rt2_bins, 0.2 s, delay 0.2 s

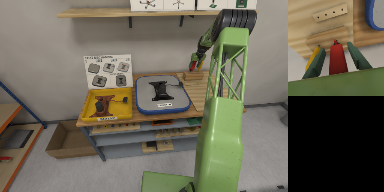R 1064 -154 962, 20 5 -98, -22 97 0, 66. Base. Camera 22 204 1534, 72 8 -69, 11 -99 0

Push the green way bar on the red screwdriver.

0 124 125 123 118 109 116 94 128 128 128
